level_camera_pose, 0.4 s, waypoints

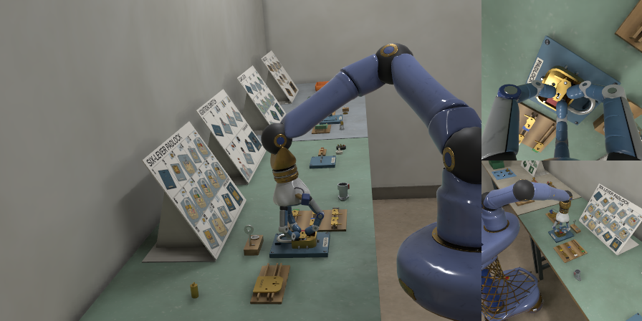R 91 584 1366, 16 99 -4, -97 16 19, 19, tips 0 -18 133, 14 9 132, -15 9 132. Base. Camera 617, -3 27 96, 99 10 0
R523646591516599496403516519019t500500500i500500500m500500500 B500500500

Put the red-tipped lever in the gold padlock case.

R523646591515599496403516519017t500501499i501500500m499500500
